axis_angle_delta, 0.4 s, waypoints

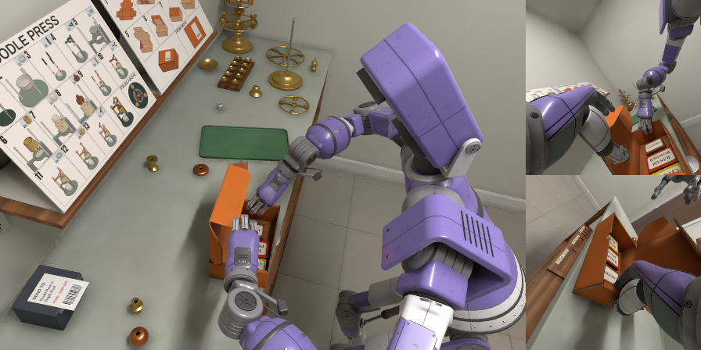R 454 -130 51, 40 -12 -91, 27 96 0, 5, tips 11 47 122, 21 64 124, 5 70 126, -12 75 122. L 430 141 226, 17 -65 -74, -19 72 -67, 75, tips 15 -2 124, 21 -91 125, 4 -92 125, -12 -92 121. Base. Camera 321 701 1000, 12 -71 -69, -97 -24 8

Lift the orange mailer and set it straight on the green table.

right position: 0.0 0.0 0.1; rotation: -0.12 -0.06 -0.99 3.2; gripper: 0.0; thumb: 0.9 2.7 -1.5; index: -0.1 -1.2 -0.4; middle: -0.1 -1.1 -0.4; ring: 0.0 -0.4 -0.1
left position: 4.0 -1.2 1.8; rotation: -0.76 -0.13 -0.64 7.9; gripper: 7.5; thumb: 0.0 0.0 0.0; index: 0.0 0.0 0.0; middle: 0.0 0.0 0.0
base: 0.0 0.0 0.0
